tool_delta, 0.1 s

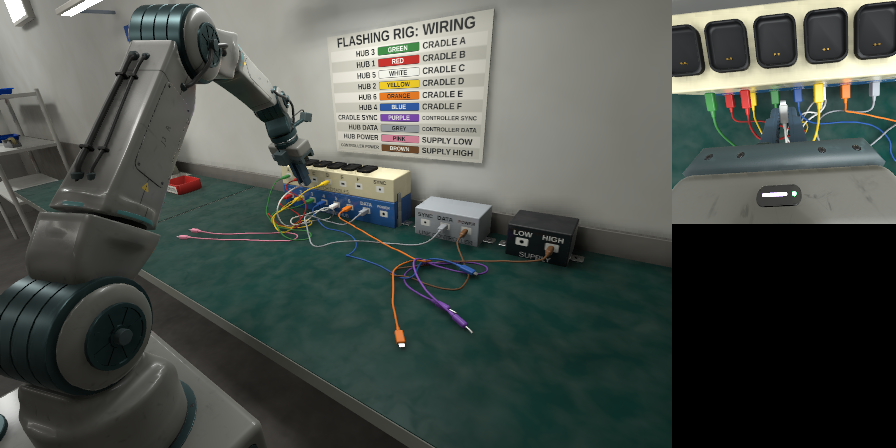R -114 272 940, 22 94 27, 78 0 -63, 12. Base. Camera 382, -4 40 92, 100 9 0

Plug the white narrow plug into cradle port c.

R508500503500501500495 B500500500
